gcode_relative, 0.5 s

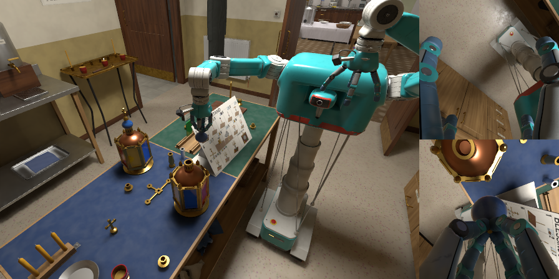R 570 -377 1162, -4 -3 -100, -95 -32 5, 2, tips 0 -7 123, 8 0 122, 0 8 123, -7 0 123. L 415 67 1359, 0 0 -100, 0 -100 0, 126, tips 0 73 123, 73 0 123, 0 -73 123, -73 0 123. Base. Camera 1164 16 1645, -69 -41 -60, -51 86 -1

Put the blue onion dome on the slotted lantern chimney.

T1 G91 G1 X0.0 Y0.0 Z0.0 A0.0 B0.0 C0.0 S0.0
T1 M100 (middle) -1.0 0.0 0.0
M100 (base) 81.4 0.0 0.0
